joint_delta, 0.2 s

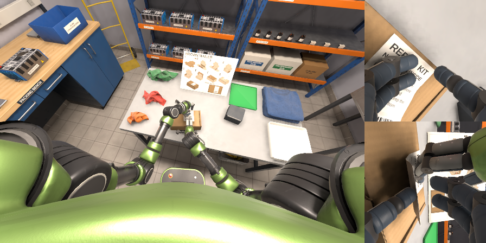R joints -42 -14 110 -20 -71 40, 486 -15 114, 95 7 -31, 31 2 95, 16, tips 0 -19 145, 12 14 147, -12 14 147. L joints -19 2 95 40 -38 137, 577 -23 94, 34 -33 -88, 64 -61 47, 19, tips 0 19 145, 12 -17 146, -12 -18 146. Torso joints 703. Base. Camera 94 4 868, 45 3 -89, 6 -100 0

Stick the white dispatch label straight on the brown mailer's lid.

R498498503499498502504t500497501i500501500m500501500 L501500495505502495505t500499500i500493502m500496502 B500500500
